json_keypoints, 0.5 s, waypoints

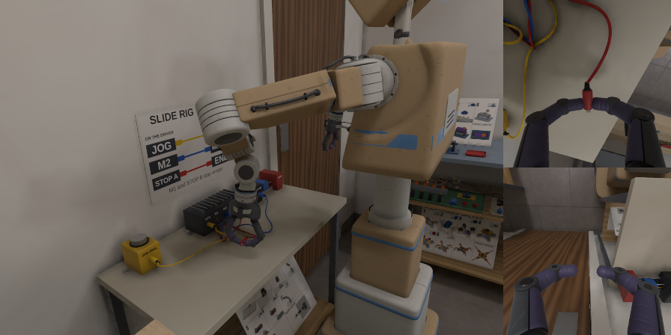R 359 -310 162, 20 0 -98, 0 100 0, 26, tips 0 -22 130, 0 21 131. L 306 371 56, 9 9 -99, -95 -30 -11, 7, tips 0 13 129, 0 -10 130. Base. Camera -212 934 550, 60 -73 -32, -78 -62 -6
{"right": {"points": [335.3, -310.5, 279.7, 359.3, -333.6, 162.1, 359.3, -287.4, 162.1], "thumb": [0.0, -21.6, 130.3], "index": [0.0, 21.1, 130.6]}, "left": {"points": [294.8, 360.9, 174.8, 292.9, 367.1, 54.3, 318.4, 375.2, 57.3], "thumb": [0.0, 13.1, 129.3], "index": [0.0, -10.4, 129.8]}, "base": [0.0, 0.0, 0.000]}

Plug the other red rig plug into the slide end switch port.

{"right": {"points": [335.0, -310.8, 279.2, 359.3, -333.5, 161.6, 359.3, -287.5, 161.8], "thumb": [0.0, -22.2, 130.3], "index": [0.0, 21.7, 130.8]}, "left": {"points": [292.3, 239.6, 178.5, 324.9, 238.4, 62.5, 343.2, 234.3, 69.5], "thumb": [0.0, 0.2, 121.2], "index": [0.0, 9.9, 116.4]}, "base": [0.0, -0.2, 0.000]}
